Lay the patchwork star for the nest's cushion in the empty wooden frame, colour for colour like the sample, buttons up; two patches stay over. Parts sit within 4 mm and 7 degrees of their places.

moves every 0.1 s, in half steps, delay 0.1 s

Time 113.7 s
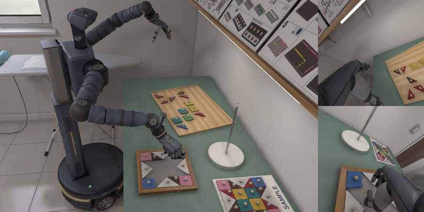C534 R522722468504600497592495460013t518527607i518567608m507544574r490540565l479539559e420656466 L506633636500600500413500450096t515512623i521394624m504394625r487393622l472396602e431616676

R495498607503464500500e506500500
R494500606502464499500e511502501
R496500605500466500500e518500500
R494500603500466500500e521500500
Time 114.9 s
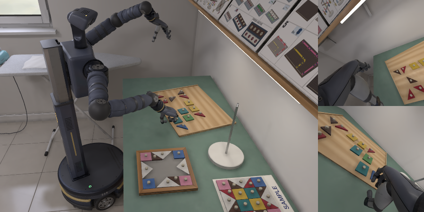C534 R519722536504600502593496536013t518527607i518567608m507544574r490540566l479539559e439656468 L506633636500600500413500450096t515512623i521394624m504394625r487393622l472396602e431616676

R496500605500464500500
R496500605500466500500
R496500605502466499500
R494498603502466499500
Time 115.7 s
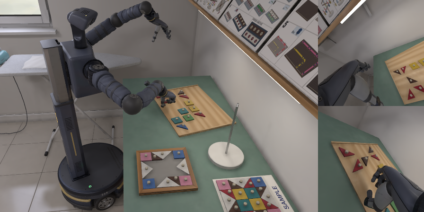C534 R516722581503600503563496578013t518527607i518567608m507544574r490540566l479539559e472659484 L506633636500600500413500450096t515512623i521394624m504394625r487393622l472396602e431616676

R497508590502470499500
R496514575502474499500
R497514551502480499500
R498510528500488500500
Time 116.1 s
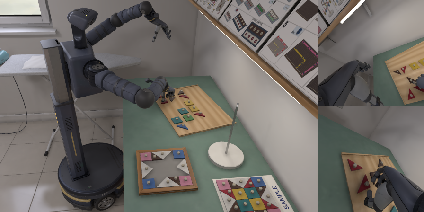C534 R515724599502600504544496589013t518527607i518567608m507544574r490540566l479539559e486659498 L506633636500600500413500450096t515512623i521394624m504394625r487393622l472396602e431616676

R499504511500494500500
hold
hold
R500514500t500504500i500496500
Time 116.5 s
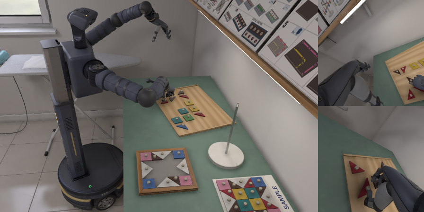C534 R515725602502600504541496591013t518527607i518567608m507544574r490540566l479539559e488660501 L506633636500600500413500450096t515512623i521394624m504394625r487393622l472396602e431616676

R500524500t500505500i500495500
R500522500i500495500
R502512499i500495500
Rt500501500i501495500
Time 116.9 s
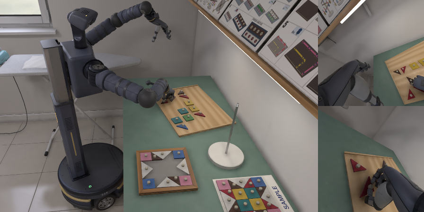C534 R515729602502600504541496591006t518532607i518562608m507544574r490540566l479539559e489661502 L506633636500600500413500450096t515512623i521394624m504394625r487393622l472396602e431616676

Rt500502500i501495500
Ri500499500
Rt500501499i500499499m500500499
Rt501503497i501496497m500500497r500500498l500501498
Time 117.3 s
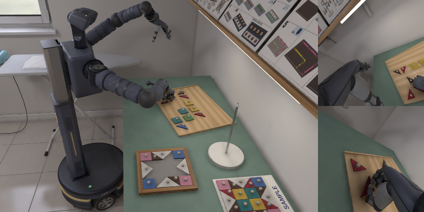C534 R515729602502600504541496591004t517533607i518559608m507544574r490540566l479539559e489661502 L506633636500600500413500450096t515512623i521394624m504394625r487393622l472396602e431616676

R500498500t501505497i501494497r500500497l501500497
R498490501m500500497r500500497l501500497
R499478498t500505498i501494498m500500497r500500497l501500497
R499468496m500500497r500500497
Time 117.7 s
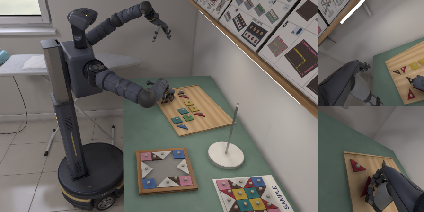C534 R515728602502600504541496591003t518533606i518558607m507544571r490540563l479539556e489661502 L506633636500600500413500450096t515512623i521394624m504394625r487393622l472396602e431616676

R499466487i501494497m500500497r500500497l500500498
R500468466500502500500m500500497r500500497l500500498
R501474441
R503486418500504500500m500500497r500501498l500501498
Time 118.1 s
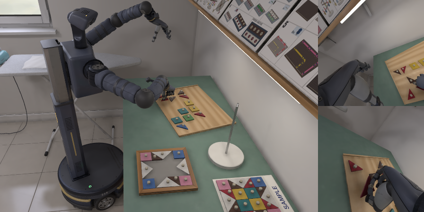C534 R516721596502600504542496591003t518533606i518558608m507544567r490540559l479539554e486659498 L506633636500600500413500450096t515512623i521394624m504394625r487393622l472396602e431616676

R501494404500504500500
R501500398500504500500
R501500398498504501500m500501498r499501499l500501499
R503500397498506501500
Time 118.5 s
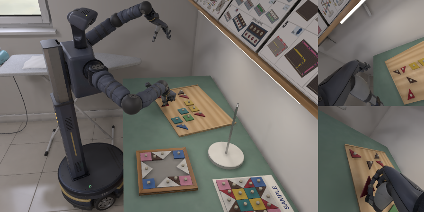C534 R516720576503600504544495590003t518533606i518558608m507544564r490541558l479540552e472658484 L506633636500600500413500450096t515512623i521394624m504394625r487393622l472396602e431616676

R503500397
R503500397501504502500r500501499l500501499e423502461 Le498500501
R501500398500506500500
R501500398500506500500
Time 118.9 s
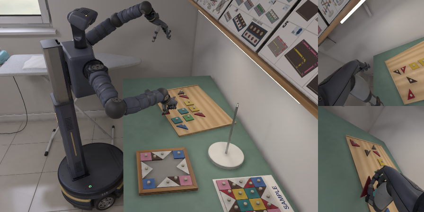C534 R517720553502600504548495588003t518533606i518558608m507545563r490542556l478542551e455657473 L506633636500600500413500450096t515512623i521394624m504394625r487393622l472396602e431616676

R501502398498504501500
R503500397498504501500
R503500397500504500500e448512489
R503500397500504500500
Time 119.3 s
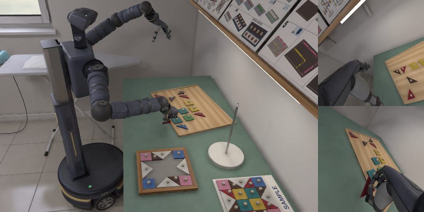C534 R517720531502600504551495586003t518534606i518558608m507545563r490542556l478542551e441658468 L506633636500600500413500450096t515512623i521394624m504394625r487393622l472396602e431616676

R503500397500506500500
R503500397498506501500
R501500398498504501500
R501500398498504501500
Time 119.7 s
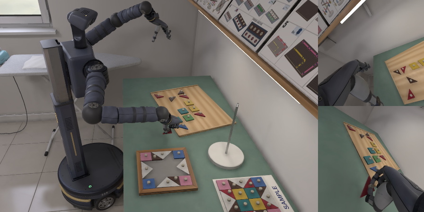C534 R518720509502600504554495584003t518534606i518558608m507545563r490542556l478542551e432660467 L506633636500600500413500450096t515512623i521394624m504394625r487393622l472396602e431616676

R503500397500506500500
R503500397499506498500
R501500398e498516501
R501504409498504501500e507514502
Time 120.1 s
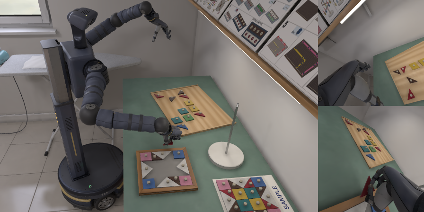C534 R519720487503600504557495582003t518534606i518558608m507545563r490542556l478542551e429661467 L506633636500600500413500450096t515512623i521394624m504394625r487393622l472396602e431616676

R502508424
R501514446498504501500
R502518469
R501518486
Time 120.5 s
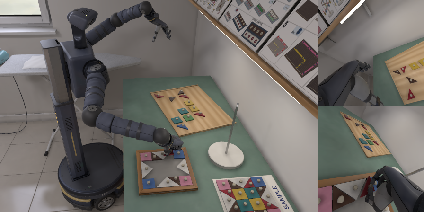C534 R519722472502600504559495580003t518534606i518558608m507545563r490542556l478542551e431664467 L506633636500600500413500450096t515512623i521394624m504394625r487393622l472396602e431616676

R500514494
R499508498
hold
hold
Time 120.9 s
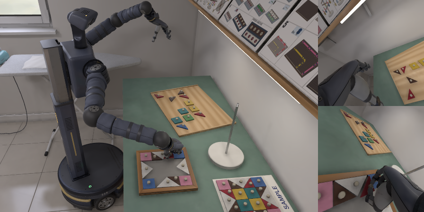C534 R519725471502600504559496580003t518534606i518558608m507545563r490542556l478542551e432664467 L506633636500600500413500450096t515512623i521394624m504394625r487393622l472396602e431616676

hold
R500502500500502500500
R500504500
R500506500500502500500
R500510500
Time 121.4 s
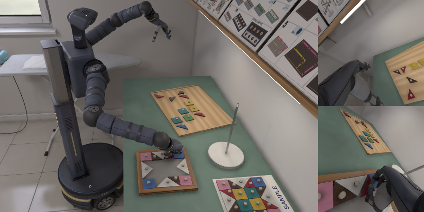C534 R519725471502600503560496580003t518534606i518558608m507545563r490542556l478542551e432664467 L506633636500600500413500450096t515512623i521394624m504394625r487393622l472396602e431616676

R500512500
R498510501
R500506506
R501504507
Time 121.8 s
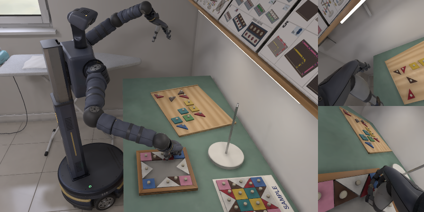C534 R519728471502600503560496580003t518534606i518558608m507545563r490542556l478542551e432665467 L506633636500600500413500450096t515512623i521394624m504394625r487393622l472396602e431616676

R502502509
R502502509
R501500504500498500500
hold
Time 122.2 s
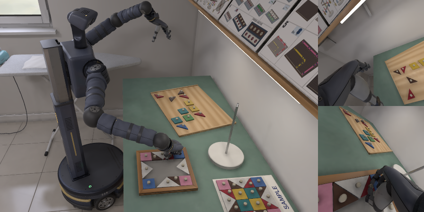C534 R520728472503600503560496580003t518533606i518558608m507545563r490542556l478542551e432665467 L506633636500600500413500450096t515512623i521394624m504394625r487393622l472396602e431616676

hold
Rt500504498i501495497r500501500
R500498500t500501499i500498499r500501500
R500496500t500499500i500501500r500499500
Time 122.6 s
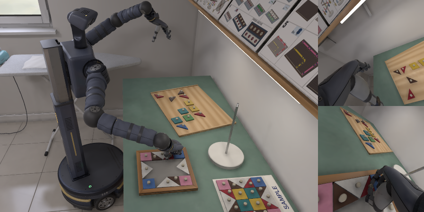C534 R520728472502600504560496580003t518533606i518558608m507545563r490543556l478542551e432665467 L506633636500600500413500450096t515512623i521394624m504394625r487393622l472396602e431616676

R500496500t500497501i500502500r500499500
R498490501t500496500i500503500
R498482501t500495501i499504499
R500476506t500496500i499506500m500499505r500500503l500498504
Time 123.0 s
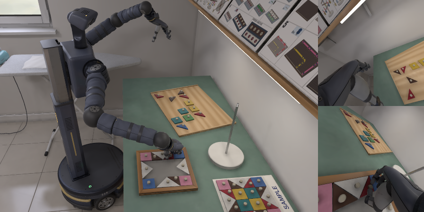C534 R520726473503600504560496580008t518530607i518561608m507545563r490542556l478542551e432665467 L506633636500600500413500450096t515512623i521394624m504394625r487393622l472396602e431616676

R500474516m500499506r500499504l500499503
R501480541500502500500t500500499m500500506r500499507l501498505
R504488565500504500500i500501500m500500506l501499503
R505496588500508500500m499499505r500499504
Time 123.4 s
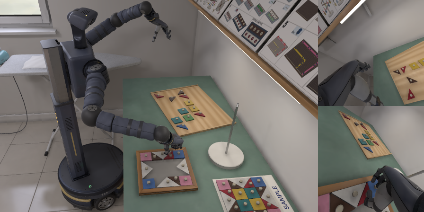C534 R520722479502600503561496579013t518527606i517566608m507544569r490541562l478540555e430663467 L506633636500600500413500450096t515512623i521394624m504394625r487393622l472396602e431616676

R506498604502510499500r500500502l500500502
R504498611502510499500m500500502r500500502
R505498612500510500500l500500502
R507500611500510500500l500500502
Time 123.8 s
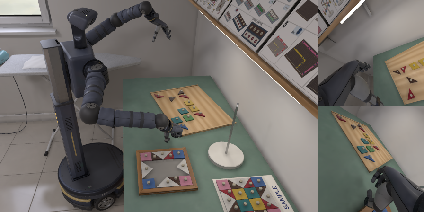C534 R521722501503600503566496575013t518528606i517566608m506543574r490540565l478539558e429660466 L506633636500600500413500450096t515512623i521394624m504394625r487393622l472396602e431616676

R507500611502508499500
R507500611502510499500e542490506
R507498611500510500500e552494511
R505498612500510500500l501500500e559496513
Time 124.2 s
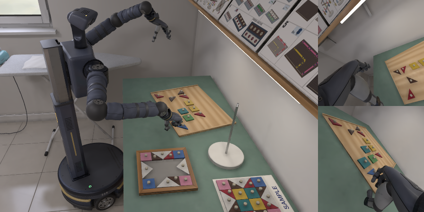C534 R522722524503600503571496570013t518528606i517566608m506544574r490540566l478539559e436656467 L506633636500600500413500450096t515512623i521394624m504394625r487393622l472396602e431616676

R505500612500510500500
R507500611502510499500
R505500610502510499500
R505498610502510499500
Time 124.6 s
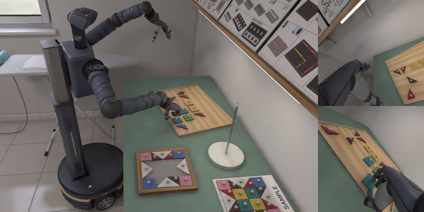C534 R523722548503600502576496565013t518528606i517566608m506544574r490540566l479539559e450656471 L506633636500600500413500450096t515512623i521394624m504394625r487393622l472396602e431616676

R507498611500510500500
R507500611500512500500
R507500611500512500500
R507500611500510500500
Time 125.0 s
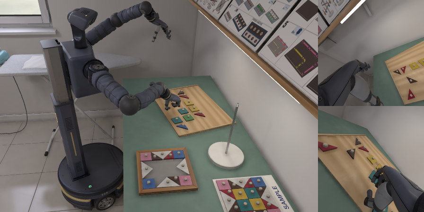C534 R524722572504600502580496559013t518528606i517566608m506544574r490540566l479539559e469658482 L506633636500600500413500450096t515512623i521394624m504394625r487393622l472396602e431616676

R507498611500510500500e586508587
R505500610500510500500e579508593
R505502607502510499500e568510597
R503510595502508499500e555512590
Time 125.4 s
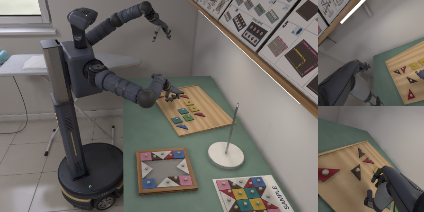C534 R526722596503600502585496553013t518528606i517566608m506544574r490540566l479539559e488660500 L506633636500600500413500450096t515512623i521394624m504394625r487393622l472396602e431616676

R503514577500506500500
R502514551500506500500
R501508528
R499504511
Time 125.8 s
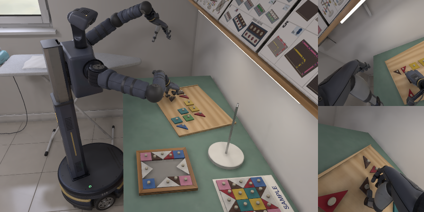C534 R526725611503600502587496549013t518528606i517566608m506544574r490540566l479539559e497663517 L506633636500600500413500450096t515512623i521394624m504394625r487393622l472396602e431616676

R500500503
hold
hold
R502514499t500504500i501496500
R500526497t500505500i501495500
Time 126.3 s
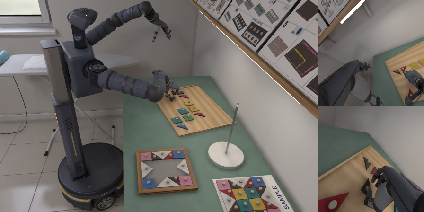C534 R526725611504600502587496549013t518528606i517566608m506544574r490540566l479539559e497663518 L506633636500600500413500450096t515512623i521394624m504394625r487393622l472396602e431616676

R499522498i501495500
R500510500i500495500
R500504500t500501500i500495500
Rt500502500i500495500
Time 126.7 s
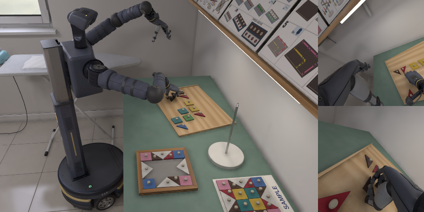C534 R527729611504600502587496549005t518532606i518560608m506544574r490540566l479539559e497665518 L506633636500600500413500450096t515512623i521394624m504394625r487393622l472396602e431616676

Rt500499500i500499500
Rt500501499i500498498m500500499r500500499l500500499
Rt500504498i501496497m500500497r500500497l500500497
Rt500505497i501495497
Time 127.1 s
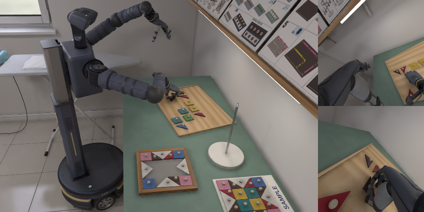C534 R527729611504600502587496549004t518532606i518558608m507544574r490540565l479539559e497665518 L506633636500600500413500450096t515512623i521394624m504394625r487393622l472396602e431616676

R498490501t500506498i501494498m500500497r500500497l501500497
R499478498m500500497r500500497
R499468496m500500497l501501498
R499464487i501494497m500500497r500500497l500500498
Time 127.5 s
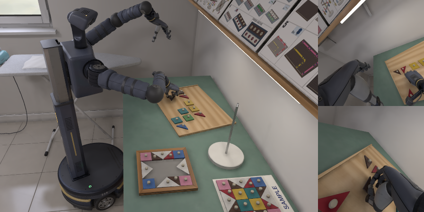C534 R526726611504600502587496549002t517533606i518558608m507544569r490540561l479540555e497665518 L506633636500600500413500450096t515512623i521394624m504394625r487393622l472396602e431616676

R500466466500502500500m500500497l500500498
R500474442m500500497r500501497l500500498e475480447
R500486415500504500500e461480428
R500494399500504500500t501505497m500500497l500501499
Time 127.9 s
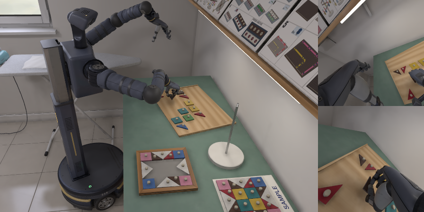C534 R527720602504600502588495548002t517534606i518558608m507544566r491541558l479540553e494661511 L506633636500600500413500450096t515512623i521394624m504394625r487393622l472396602e431616676

R499500392500504500500m500501498r499501498l500501499
R499500392500504500500
R499500392500504500500
R500500394498504501500
